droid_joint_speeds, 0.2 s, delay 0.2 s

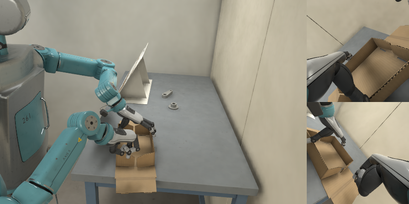R joints 52 40 -45 127 39 -76 37, 492 -104 101, 15 15 -98, 87 46 20, 0, tips 21 44 80, 18 48 125, 6 43 75. L joints 81 33 -85 117 36 -89 85, 498 94 48, 2 0 -100, -100 -3 -2, 96, tips 15 36 106, 21 -130 107, 3 -128 110. Torso joints 270. Base. Camera 550 -788 618, 2 91 -42, 100 0 5

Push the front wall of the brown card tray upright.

[0.00, 0.00, 0.00, -0.01, 0.00, 0.01, 0.00, 1.00, 0.000, 0.000, 0.000, 0.000, 0.000, 0.000, 0.000, 0.000, 0.000, 0.00, 0.00, 0.00, 0.00, 0.00, 0.00, 0.00, 0.00, 0.000, 0.000, 0.000, 0.000, 0.000, 0.000, 0.000, 0.000, 0.000, 0.000, 0.000, 0.000, 0.00]
